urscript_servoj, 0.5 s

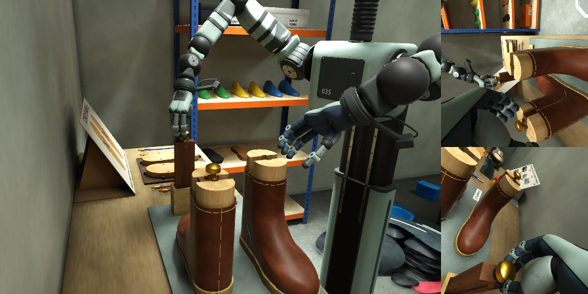R joints 140 26 11 104 -3 -14 -55, 543 -190 1060, 0 0 -100, 74 68 0, 18, tips 7 24 104, 21 55 105, 4 53 104, -8 36 47. L joints 136 58 38 100 19 -37 -152, 545 230 1123, 65 -18 -74, 33 94 6, 51, tips 13 -8 104, 18 -71 105, 3 -71 106, -10 -72 102. Torso joints 813. Base. Camera 987 601 1325, -56 -77 -32, -82 58 3
servoj([2.4392, 0.4607, 0.1966, 1.8130, -0.0556, -0.2420, -0.9658]) # right
rq_move(199) # right
set_thumb([0.007, 0.024, 0.104]) # right
set_index([0.021, 0.055, 0.105]) # right
set_middle([0.004, 0.053, 0.104]) # right
set_ring([-0.008, 0.036, 0.047]) # right
servoj([2.3681, 1.0038, 0.6549, 1.7455, 0.3260, -0.6383, -2.6565]) # left
rq_move(95) # left
set_thumb([0.013, -0.008, 0.104]) # left
set_index([0.018, -0.071, 0.105]) # left
set_middle([0.003, -0.071, 0.106]) # left
set_ring([-0.010, -0.072, 0.102]) # left
set_torso([0.813])
set_base([0.000, 0.000, 0.0000])

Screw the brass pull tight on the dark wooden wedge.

servoj([2.4521, 0.4530, 0.2018, 1.8401, -0.0284, -0.1974, -0.9126]) # right
rq_move(255) # right
set_thumb([0.022, 0.051, 0.092]) # right
set_index([0.018, 0.037, 0.098]) # right
set_middle([0.004, 0.043, 0.100]) # right
set_ring([-0.008, 0.035, 0.048]) # right
servoj([2.3696, 1.0063, 0.6536, 1.7462, 0.3267, -0.6392, -2.6582]) # left
rq_move(94) # left
set_thumb([0.013, -0.007, 0.104]) # left
set_ring([-0.010, -0.071, 0.102]) # left
set_base([0.000, 0.000, 0.0001])
